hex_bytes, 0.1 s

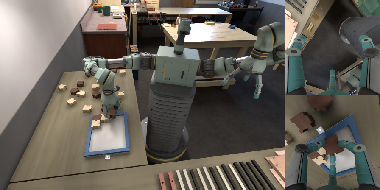R -165 633 591, -1 100 0, 60 1 -80, 43, tips 0 -31 147, 22 12 146, -28 17 147. L 490 412 576, 0 100 0, -98 0 21, 142, tips 0 82 147, 71 -41 147, -71 -41 147. Base. Camera 703, 2 64 76, 100 -3 0

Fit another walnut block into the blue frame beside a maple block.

80A807818800800800CDE800800800800800800800800800800800800800800800000800800800800800800800800800800800800
